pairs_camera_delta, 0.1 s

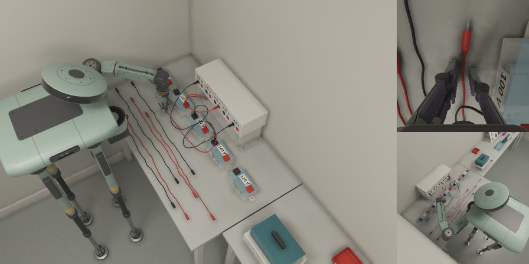R -192 -139 2103, 0 57 82, 86 -43 30, 18. Base. Camera 1669, 0 -57 -82

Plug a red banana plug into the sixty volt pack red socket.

position x=-3 y=-21 z=-24 rotation rx=+0.1 ry=+0.0 rz=+0.0 | base forward=+0 left=+0 turn_left=+0.0
